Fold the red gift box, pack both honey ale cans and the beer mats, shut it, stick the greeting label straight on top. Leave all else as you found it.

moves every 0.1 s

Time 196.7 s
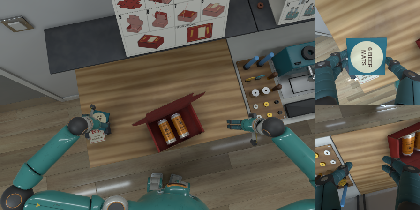C579 R594749276485598516401487490070t500456646i512543647m488543647e645687204 L429763277505598518597499475085t500550646i512447647m488448646e385690207

B494472539
B494469543
B493466547
L501500500500500501500 B492465549
B492464551
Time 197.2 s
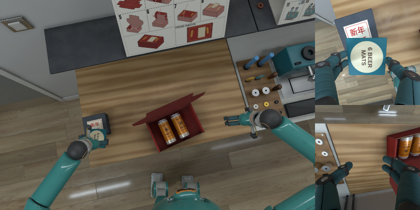C579 R591749282482598513405487473070t500456646i512543647m488543647e653687220 L428763254501598519600500492085t500550646i512447647m488448646e396690179

B492463552
B492462552
B492462551
B493463551
B493465549
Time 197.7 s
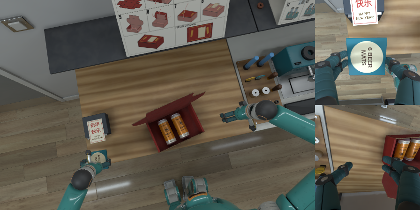C579 R586749288480598510412487455070t500456646i512543647m488543647e659687239 L432763228498598519599500512085t500550646i512447647m488448646e415690148

B493467546
B493470542
B494472539
L499500500 B495475535
B495479530
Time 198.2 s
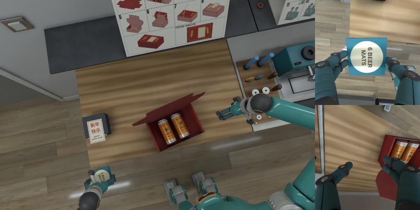C579 R581749292479598507420486442070t500456646i512543647m488543647e661687256 L438763210495598518596500526085t500550646i512447647m488448646e435690127

B496483524
B497487518
B498492512
B499496506
hold
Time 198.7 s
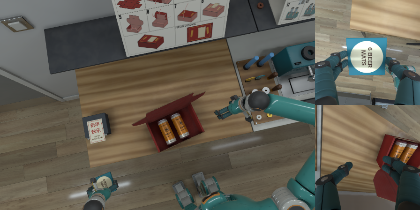C579 R580749293479598505423487438070t500456646i512543647m488543647e661687262 L440763204494598518595500531085t500550646i512447647m488448646e443690120

hold
hold
hold
R497495504502493503500t500501500i500498500m500498500 L518500515
R494491508504486505500t500510500i500490500m500490500 L536501530500499500500
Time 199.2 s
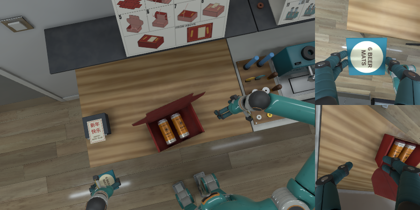C579 R578747294476597506428486432069t500456646i512542647m488542647e661687262 L445763208494598518595500531085t500550646i512447647m488448646e442691122

R494490511504483506500t500512500i500488500m500488500 L543501536
R494489511504483506500t500512500i500488500m500488500 L543501536500499500500
R493489510504483506500t500504500i500497500m500498500 L542501535
R493489510504483506500t500509498i500493499m500493499 L542500535501499499500e496511553
R493490510504484506500t500504500i500497500m500496500 L542500535501498499500e501507555
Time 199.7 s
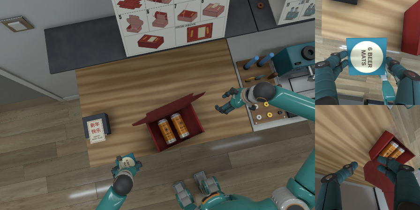C579 R575742300464593503455485412043t500470645i512530646m488530646e661689262 L469764228494598518594500534085t500550646i512447647m488448646e436698149

R493490510504484507500t500505500i500495500m500495500 L542501535
R493489510504483507500t500507499i500494499m500494499 L542501535500499500500
R493489510504483506500t500518494i500486496m500486496e494499503 L543501535
R493489510505483506500t500499500i500499500m500499500e494501504 L543501535500499500500
R493489510505483506500m500503501e493503505 L541501534
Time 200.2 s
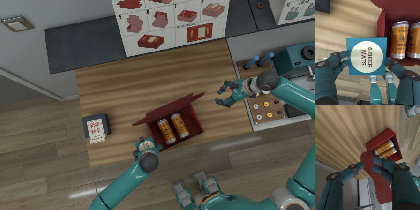C579 R571735305453588497487489401023t500481643i512521645m488520645e659690264 L492764247493598517593501536085t500550646i512447647m488448646e442703180

R494490510504483506500t500490503 L541501534501499500500
R493490511504484506500 L542501535
R493490511504484506500 L542500535501499499500
R492491510504484506500 L541502534
R488502506503487505500 L538507530501499500500
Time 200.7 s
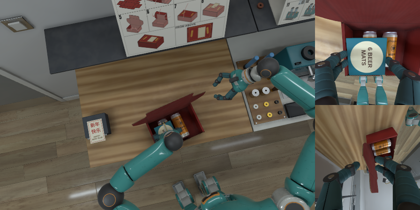C579 R566731311446583487519496402035t500473645i512525646m488526646e653693268 L515765265493598517593500537085t500550646i512447647m488448646e459706205

R485511502503491504500 L532514524
R489510500502495502500 L520521514
L509524505
L503523501
L501520500
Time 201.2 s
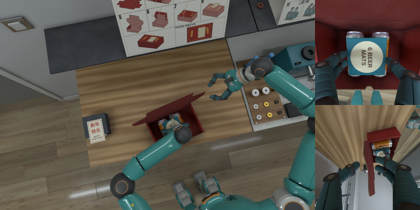C579 R562734311445582485525499403035t500473645i512525646m488526646e649695270 L523777271493598518593500538085t500550646i512447647m488448646e468712213

L500511500
hold
L500500500500500500500
hold
hold
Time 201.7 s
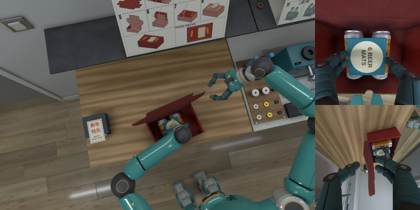C579 R563734311445582485525499403035t500473645i512525646m488526646e649695270 L523779271493598518593500538085t500550646i512447647m488448646e468714213

L500501500
L500502500
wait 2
Lt500494500i500503500m500504500
Lt500499500i500500501m500500501
Lt500502500i500499500m500499500
Lt500503500i500497500m500497500
Lt500504500i500497500m500497500
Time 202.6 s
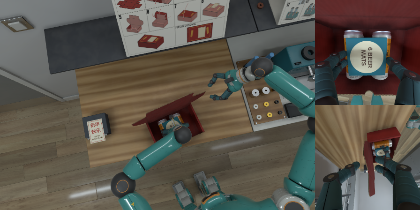C579 R563734311445582485525499403035t500473645i512525646m488526646e649696270 L523779271493598518593500538090t500552646i512445647m488446646e468714213

Li500496500m500497500
L499500500t500504500i500498500m500497500
Li500501500
L500500500t500503500m500499500
Li500501499
L500494500
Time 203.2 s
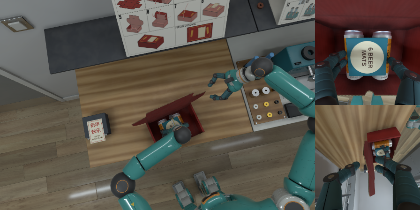C579 R563734311445582485525499403035t500473645i512525646m488526646e649695270 L523779270493598518593500538097t500557646i512444647m488443646e468714213

L500484500
L500476500e500483500
Re500496499 L501474500
L501480500
L500490500
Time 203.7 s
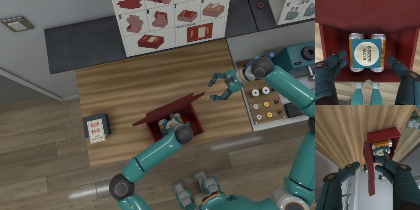C579 R563733311445582485525499403035t500473645i512525646m488526646e649694270 L523768271493598518593500538097t500558646i512443646m488443646e468707213

hold
hold
hold
L488493495502507499500t500492500i500509500m500509500
L476486489504514499500t500488500i500513500m500513500
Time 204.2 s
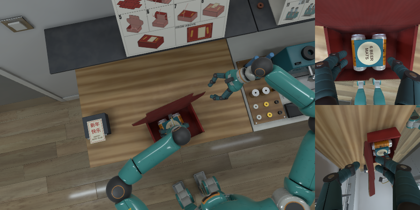C579 R563734311445582485525499403035t500473645i512525646m488526646e649694270 L519766269495598520595499531090t500554646i512447646m488447646e466707211

L470483486505517498500i500513500
L471483487505517498500i500513500m500512500
L472483488506517499500t500496499i500512500m500512500
L472483488505517499500t500496499i500512500m500512500
L472483487505517498500t500494500i500512500m500512500
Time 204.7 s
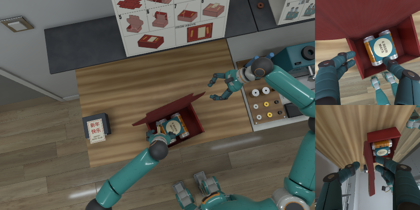C579 R563734311445582485525499403035t500473645i512525646m488526646e649695270 L504756262506595530600494498061t500544645i512465646m488465646e449703193

L471484487505518498500t500491500i500510500m500511500
L471484487505518498500t500488500i500505500m500505500
L471483488505517498500t500488500i500504500m500505500
L471483488505517499500t500499500i500501500m500501500
L471484488505517499500t500497499i500505499m500506499
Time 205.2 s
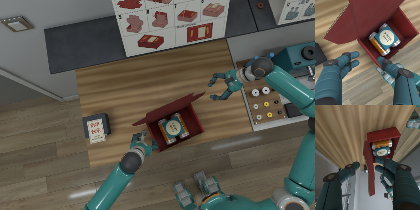C579 R563734311445582485525499403035t500473645i512525646m488526646e649695270 L488747255520591535594493465042t500532645i512473646m488473646e439702172

L471484490505517498500t500499500i500499500m500501500
L473483492505517498500t500494499i500502499m500503499
L475483498506518499500t500498501i500499501m500499501
L478484506506518499500t500499500i500501500m500501500
L481484514505517499500t500496499i500504499m500504499
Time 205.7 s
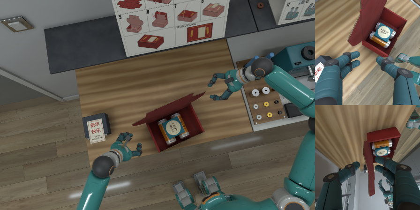C579 R563734311445582485525499403035t500473645i512525646m488526646e649694270 L475738255535586536577495436037t500529645i512474646m488475646e436702162

L483485520505517499500t500498500i500501500m500501500
L484484522505517499500t500495499i500503499m500503499
L486486522505517499500t500500501i500497501m500497501
L494497521504514499500t500501501i500498501e508503526
L502509519503509499500
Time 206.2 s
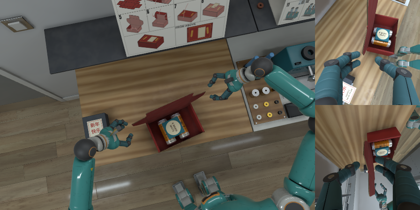C579 R563734311445582485525499403035t500473645i512525646m488526646e649694270 L469733266548582531555499417034t500527645i512475646m488475646e440704175

L503509511502504500500
Lm500499500
L500500500
L500500500500500500500
hold
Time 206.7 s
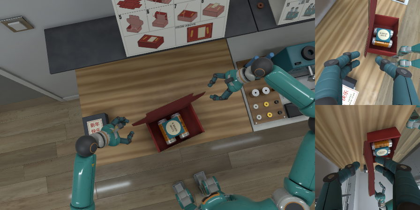C579 R563734311445582485525499403035t500473645i512525646m488526646e649694270 L470734268549582531553500415036t500527646i512474647m488474647e440706177

R498503500t500503500i500497500m500496500 L501502501t500495500i500504500m500504500
R491512499499500500500t500504500i500496500m500495500 L507512506499500500500i500505500m500505500
R484522497499499500500 L513522511t500495500i500505500m500505500
R481527497499498500500t500504500i500496500m500495500 L516528514498501499500t500495500i500505500m500505500
R482525498t500504500i500496500m500495500 L515525513t500495500i500505500m500505500
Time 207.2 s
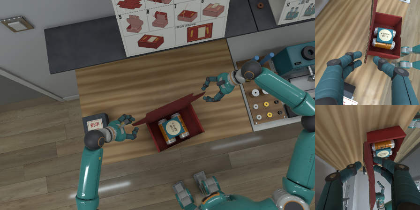C579 R556743310445582483527498404026t500478645i512521646m488520646e646698272 L476744273550582528552498415024t500521646i512480647m488480647e442709182

R489515499499499500500t500504500i500496500 L509515508499500499500t500495500i500505500m500505500
R497505499t500504500i500496500m500495500 Lt500495500i500505500m500505500
Rt500504500i500496500m500495500 L500500500t500495500i500505500m500505500
Rt500504500i500496500m500495500 Lt500495500i500505500m500505500
R500500500t500504500i500496500m500495500 Lt500495500i500505500m500505500
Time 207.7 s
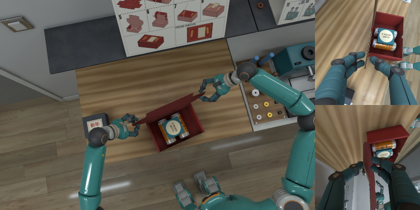C579 R554746309445582482527497404013t500484645i512515646m488513646e643700273 L477746274550582528553497415009t500513646i512487647m488487647e443711184

R500500500500502499500t500504500i500496500m500495500 L501500499500499501500t500495500i500505500m500505500
R501499496500508499500t500504500i500496500m500495500 L502500496500493501500t500495500i500506500m500505500
R503499492500514500500t500504500i500496500m500495500 L504499493500486500500t500495500i500506500m500505500
R503499490500517500500t500504500i500496500m500495500e519487491 L505499492500483500500t500499500i500506500m500501500
R502499490500517499500t500499500i500496500m500498500e516486491 L506499492500482500500t500496498i500502499m500504498
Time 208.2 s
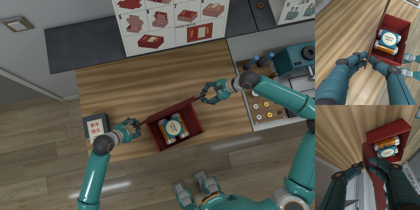C579 R555746307444583494506497400005t500487646i512510646m488509647e649697270 L478746272542583538569497428001t500509646i512494647m488489648e440710178

R501500490500517499500i500496501m500500499 L507499493500483500500t500492496i500504497m500508496
R500500490500517500500i500496500m500500499 L508499493500483500500t500489494i500505496m500512494e496489486
R499500489500517500500t500502499i500498500m500499499 L509499494500483500500t500490495m500512495e497488487
R499500489500517499500t500507498i500498499m500496499 L510498494500483500500i500505498m500513495
R498500489500518499500t500511496i500496498m500493498 L510498495500483500500m500514495
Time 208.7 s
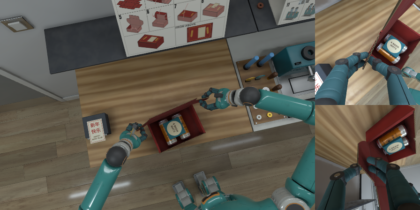C579 R555746302446583513473498404005t500485646i512506646m488508646e655691266 L482746268527583549589498454000t500508645i512495646m488488648e438705170

R497500490500518500500t500514495i500494497m500491497 L509498496500482500500m500515494
R496500490500517500500i500495497 L510498497500482500500
R495500490499517499500m500492497 L511498498500482500500
R495500490499517499500i500498499m500491497 L511499499500483500500
R494500491500518499500i500497499 L511499499500483500500
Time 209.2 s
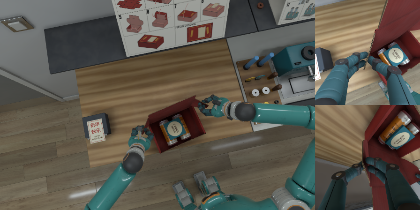C579 R553745297454583530443498418000t500488645i512503644m488506646e653687266 L487746267509583554599499486000t500508645i512494646m488490647e439702172

R493501492500518499500m500493497 L511499500500482500500
R493501493500517499500i500496498e483492504 L511499501500482500500m500512495
R493501493500517500500e480490503 L510499502500483500500
R492501494500518500500e477492505 L510499502500483500500e510494521
R491501494500518499500 L510499503500482501500
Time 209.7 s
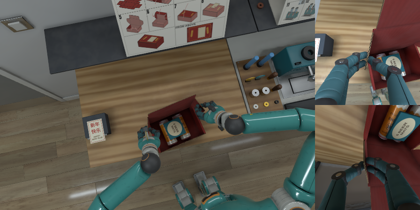C579 R550745294466583544419499441000t500488645i512504645m488505646e644683268 L491746267490583554598499519000t500508645i512493646m488491647e443700181

R491501495500517499500 L510499504500482501500
R491501496500517499500 L510499505499482501500
R491501496500518499500i500494497m500496498 L509499505499483501500
R490501496500518499500 L509499506500483500500
R490501496500516499500 L508499505500483500500
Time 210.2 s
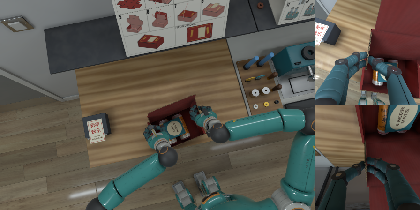C579 R545745292483583553405500470000t500488645i512504645m488504646e629680270 L496746269473584548587500549000t500508645i512493646m488491646e451699194

R493501498500510499500 L505499504500489501500
R497501499
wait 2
Rt500505498i500496498m500498499 Lt500495498i500504498m500505498
Rt500501500i500499500m500500501 L500499500t500499500i500501500m500501500
Rt500498500i500502500m500502500 Lt500502500i500498500m500498500
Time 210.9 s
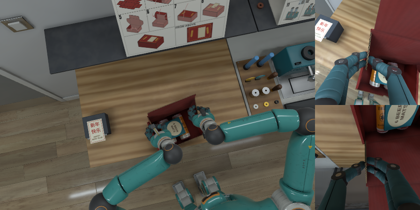C579 R544745292486583554403500476000t500487646i512505645m488505646e624680270 L497746269469583546584501555000t500508645i512492647m488491647e454699198

Rt500497500i500503500m500503500 Lt500503500i500497500m500497500
Rt500497500i500504500m500504500 Lt500504499i500496499m500497499
R500500500t500493499i500510500m500512500 Lt500508500i500492499m500493499
Rt500485499i500518501m500519501 Lt500516500i500482499m500484499
Rt500484499 Lt500519501i500479500m500478499
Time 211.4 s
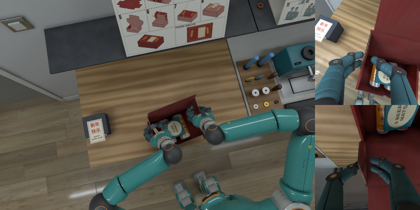C579 R544745291487583554403500475026t500474646i512517645m488518646e624680270 L497745269469583546584501555024t500520645i512480646m488477647e454699198

Rt500487499i500512502 Li500485500m500479498
Rt500493499i500506501m500505500 Lt500509500m500485498
Li500498500
Rt500500499 Lm500497499
Rt500503500 Lm500501500
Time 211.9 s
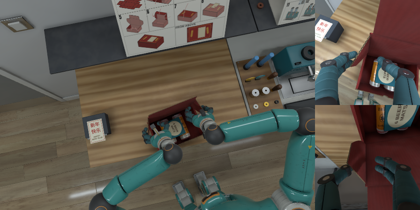C579 R544745291487583553403500475045t500464644i512526647m488525646e624680270 L497745269469583546584501555051t500532645i512469646m488458645e454699198

Rt500504500 Lm500504500
Rt500506500 Lm500506501
Rt500506500 Lm500507501
Rt500506500 Lm500508501
Rt500506500 Lm500508501
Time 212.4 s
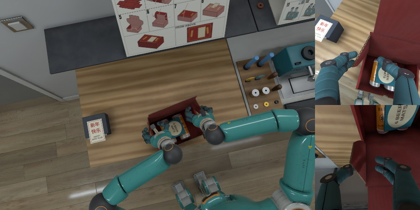C579 R544745291487583554403500475040t500469645i512526647m488526646e624680270 L497745269469583546584501555048t500532645i512469646m488464646e454699198

Lm500508500
Rt500505500 Lm500507500
hold
Rt500503501
hold
L501499500
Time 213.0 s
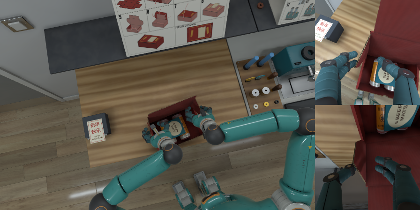C579 R544745291487583554403500475036t500472646i512526647m488526646e624680270 L497745269469583546584501555046t500532645i512469646m488470647e454699198

R500499499t500501500
L501499500m500502500
R501492495t500501499 L503491495
R503478486 L508478488
R505470482499501501500t500501499e506482491 L509472486499499498500m500502500
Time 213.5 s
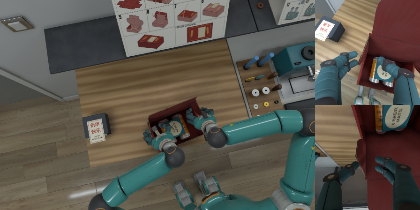C579 R545741289486583553403500475037t500471646i512526647m488526646e625678269 L498741267469583546584501555046t500532645i512469646m488469647e454696198

R507473486496503502500t500501499e507484491 L505475488499497496500
R507480494493506503500 L498483494498495492500m500499500
R508487502489508505500 L492491500497493489500
R508491507487509507500 L487495504496491487500m500498500
R509491508487510508500 L485497505496490486500
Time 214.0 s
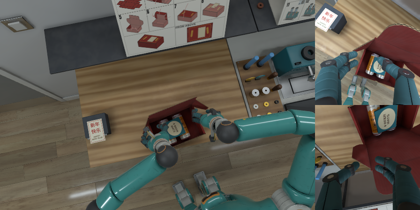C579 R549730286484590540401487490036t500472645i512526647m488526646e632674266 L496732264481590538575489565046t500532645i512469646m488470647e452694194

R509492508487511507500 L485498505497491485500
R508492508486510507500 L485498505497491485500
R508492508486510508500 L484498505496491485500
R509492508487510508500 L485498506496491485500
R509492508487510507500 L485499506496490486500
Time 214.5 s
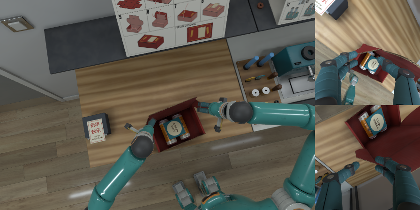C579 R554726290476595520405473514036t500472645i512526647m488526646e640677266 L489731267501595530557475578046t500532645i512469646m488469647e448697190

R509492508487510507500 L485499505497490486500
R509493508487511507500 L485499505497490485500
R508493508486511508500 L485498505496491485500
R507493509486510508500 L485498505496491486500
R505493509487510507500 L485499505497491486500
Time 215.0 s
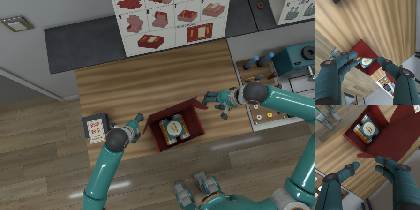C579 R558722293466594503413467537036t500472645i512526647m488526646e646681266 L482730269521595525536469588046t500532645i512469646m488469647e446700188

R502494508487510507500e503502500 L485499505497490485500
R498495508487510508500 L484499504496490485500
R496495509487510508500 L485499504496491486500
R494497510486510508500 L485500505497491486500
R492497510486510508500 L489500504498492489500
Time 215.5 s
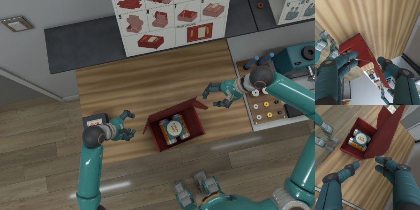C579 R556719298450585486429469563036t500472645i512526647m488526646e647684267 L473730272544586525508469595046t500532645i512469646m488469647e445704187

R491497509487510507500 L494500502
R491496508487510507500 L499499501500499499500
R491496509487511508500 L501499500
R491497509486511508500
R491497509486510508500
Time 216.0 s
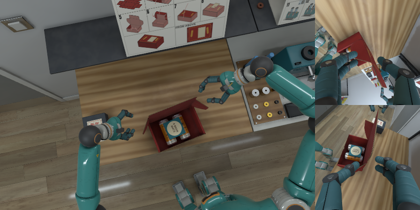C579 R551717303435572477447479583036t500472645i512526647m488526646e645688269 L473729273545585525506469595046t500532645i512469646m488469647e445705187

R491497509487510508500
R491497508487510508500
R493497506490508506500
hold
R499500501e500505501
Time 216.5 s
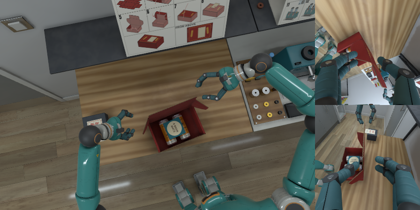C579 R547715306425561475460489591036t500472645i512526647m488526646e645692271 L473729273545585525506469595046t500532645i512469646m488469647e445705187

R500500500500500500500
hold
R500500500
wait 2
L501501499
hold
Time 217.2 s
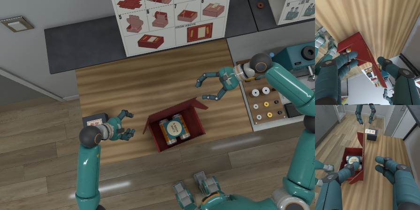C579 R547715306425561475460489591036t500472645i512526647m488526646e645693271 L473730272545585525506469595046t500532645i512469646m488469647e445705187

L500500500
hold
hold
R495507493501501501500t500503500i500496500m500496500
R489513486503501501500t500504500i500495500m500495500
R487515483504501502500
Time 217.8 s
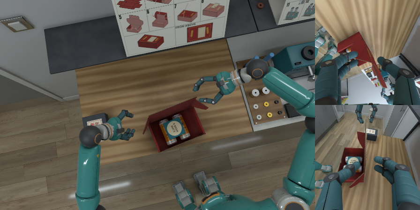C579 R544719302424561477461486591030t500475645i512522647m488522646e646694271 L473730273545585525506469595046t500532645i512469646m488469647e445705187

R487515484503501502500t500504500i500495500m500495500
R488516484503502501500t500504500i500495500m500495500
R489514485503502501500t500504500i500495500m500495500
R493508490502501501500t500504500i500495500m500495500
Rt500504500i500495500m500495500
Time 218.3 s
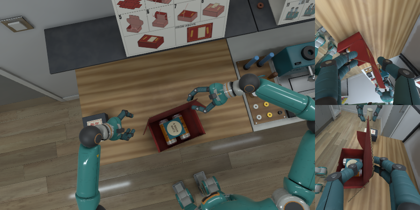C579 R539725295422560482464480591019t500481645i512516647m488516646e649696270 L473730272545585525506469595046t500532645i512469646m488469647e445705187

Rt500504500i500495500m500495500
Rt500504500i500499500m500495500
Rt500504500m500495500
R500501500501500501500t500504501m500495500
R501502497507500503500t500504501m500499500
